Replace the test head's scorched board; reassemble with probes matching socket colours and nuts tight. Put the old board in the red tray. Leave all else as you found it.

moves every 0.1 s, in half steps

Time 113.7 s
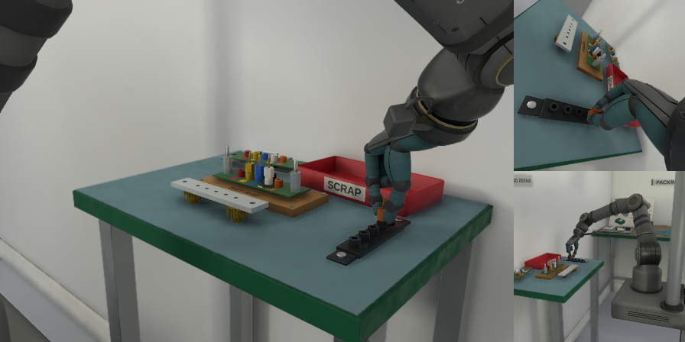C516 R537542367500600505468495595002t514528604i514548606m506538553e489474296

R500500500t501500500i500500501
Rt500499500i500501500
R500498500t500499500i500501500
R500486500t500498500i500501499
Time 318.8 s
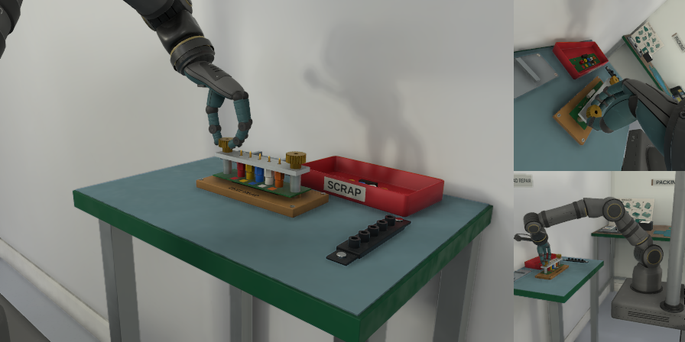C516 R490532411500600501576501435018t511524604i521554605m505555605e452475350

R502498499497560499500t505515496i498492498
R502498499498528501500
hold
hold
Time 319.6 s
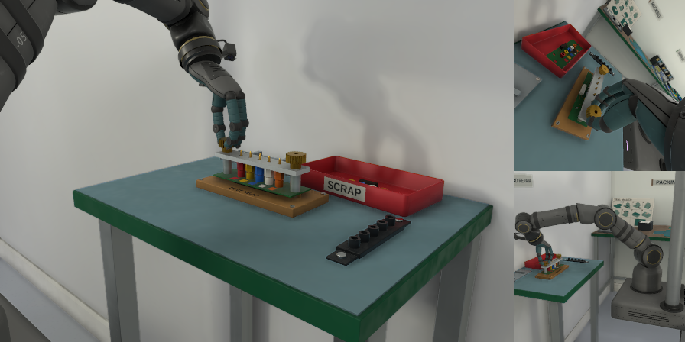C516 R490532411500600500558500419019t512523605i520555606m505555605e454480355

R501496497500418500500t500499500i500501500m500501500
R502498499501386502500t500499500i500502500m500502500
R499498498500370500500t500498500i500503500m500502500
R501498497500360500500t500495500i500506500m500506500
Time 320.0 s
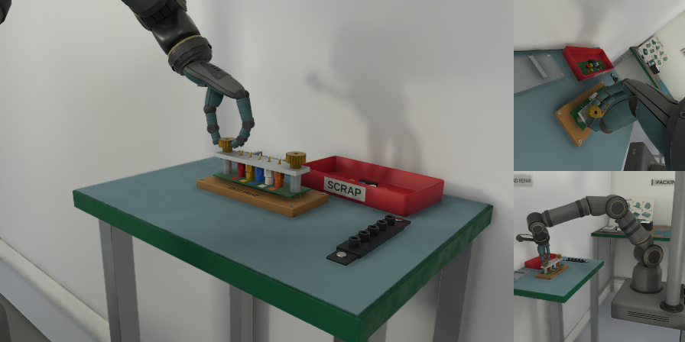C516 R490532412500600500593500463024t513521605i520558606m505558605e450469343

R499500498500358500500t500494500m500505500
R499500498500356500500t500496500m500503500
R497502499501360502500t500499500
R499500498501372502500
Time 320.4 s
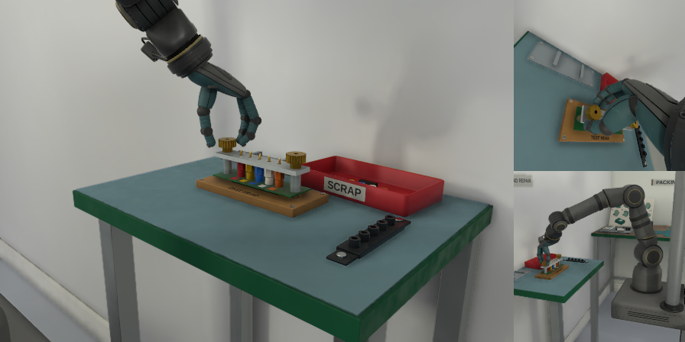C516 R489532411500600499590501544034t513516605i520562606m505562605e450460325

R502500499501388502500
R504498500503400501500
R504498500502406499500
R505498502502408499500
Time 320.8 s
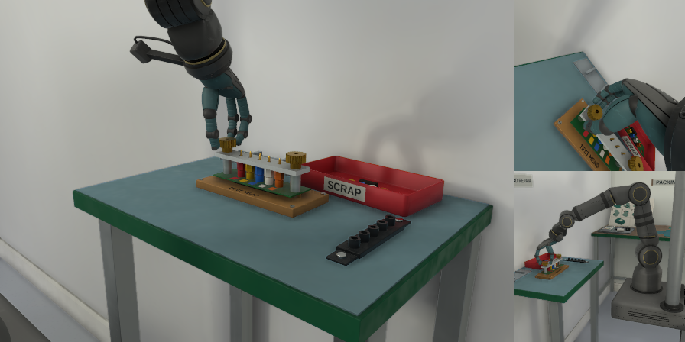C516 R489532411499600499548501588033t513516605i520563606m505562605e452459318

R504498503502406499500
R504498503501392502500
R501498502501374502500
R499498503504360503500
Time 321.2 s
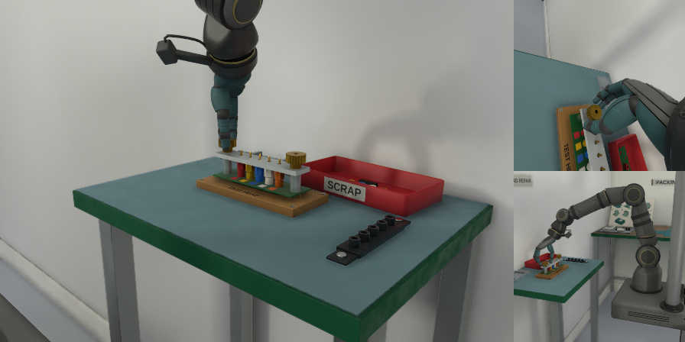C516 R490532411500600498490502599033t513516605i520563606m505562605e458460322

R499498503504356503500
R501498502504362503500
R502498499501376502500
R504500498501414502500
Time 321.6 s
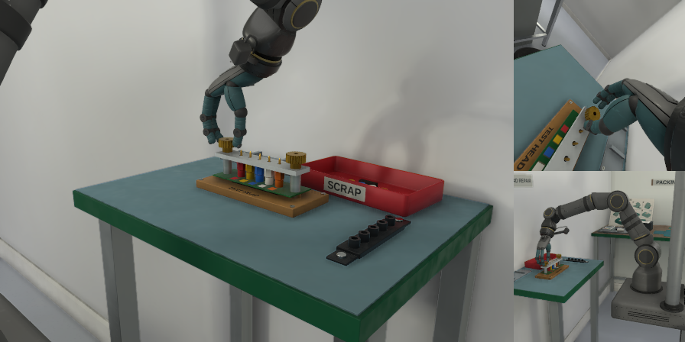C516 R490531412500600500421500561033t513516605i520563606m505562605e471469333

R503500496500454500500
hold
R499500498500496500500
R500500500
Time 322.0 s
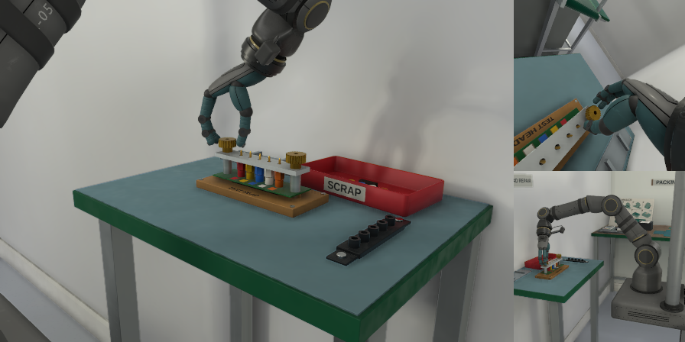C516 R490531411500600500410500544033t513516605i520563606m505562605e474472337

hold
hold
Rt500506500i500494500m500495500
hold
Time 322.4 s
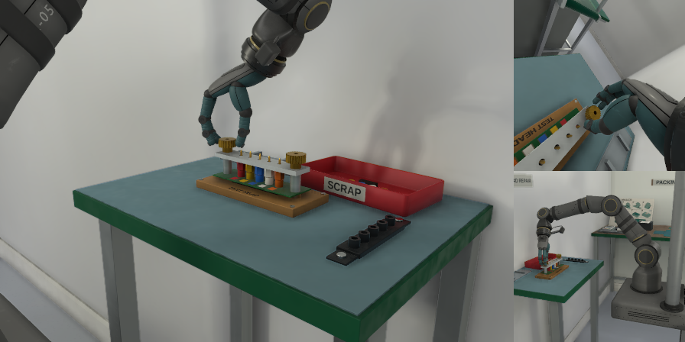C516 R490532411500600500410500544028t513519605i521560606m505560605e474472337

Rt500506500i499494500m500495500
Rt500503500i499494500m500495500
Rt500500499i500494500m500495500
Ri500498499m500495500
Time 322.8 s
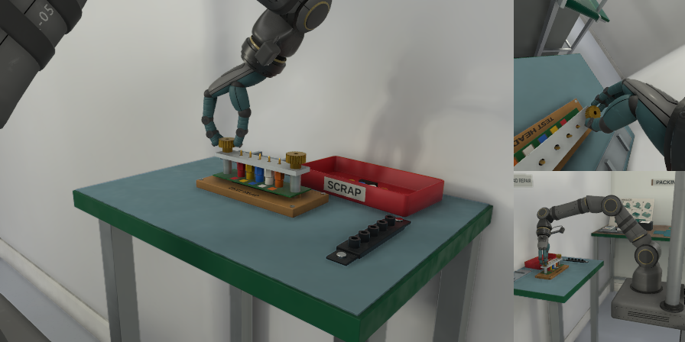C516 R490532411500600500410500544021t513520605i520554606m505554605e474472337

Rt500505499i500497499m500500499
Rt501512498i499496499m500498499
Rt501515497i499494499m500497498
Ri499493498m500495498
R500498500500518500500
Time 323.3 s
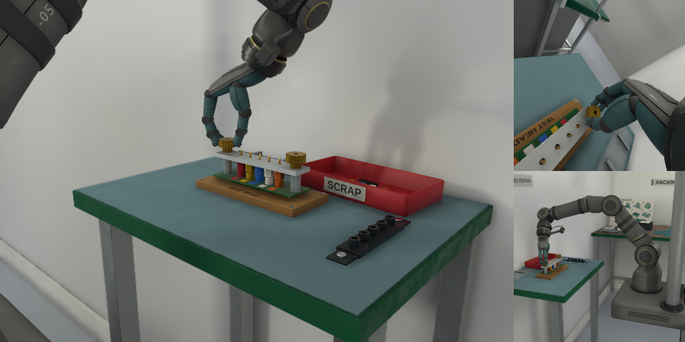C516 R490532411500600500410500544019t513523604i520554606m505555605e474472337

R500498500500552500500i499492498
R500498500500588500500t501513496m500495498
R500500500500612500500t502514496
R500500500500624500500
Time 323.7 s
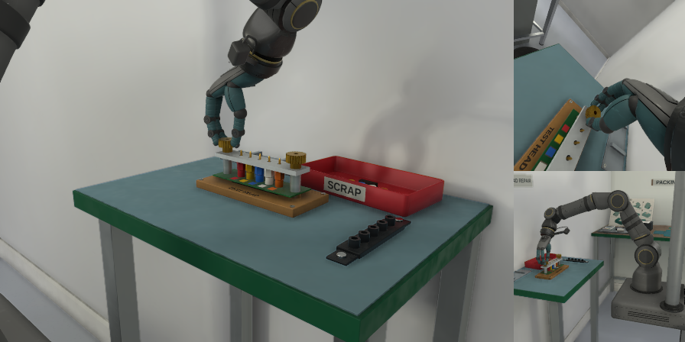C516 R490532411500600500435500576019t512522604i521553606m505554605e468466330

R501500497500628500500t503515496m500495498
R501500497500624500500
R501500497499614498500
R499500498499604498500
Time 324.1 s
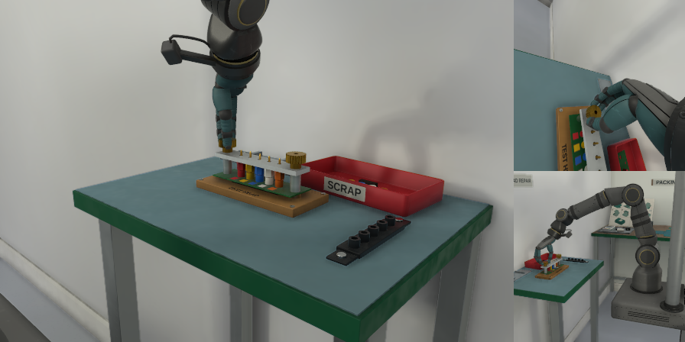C516 R490532411499600499502501600018t512524604i521554606m505555605e456460321

R500500500499598498500
R500500500502594499500t504513497i498491497m499492498
R500500500502594499500
R500500500499602498500
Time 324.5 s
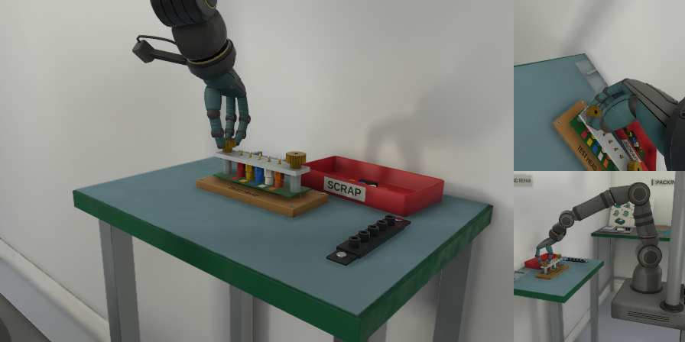C516 R490532411499600500555501584018t512524604i521554606m505555605e451459319

R500500500498614496500
R503500501498624496500
R503500501500628496500
R503500501498630496500
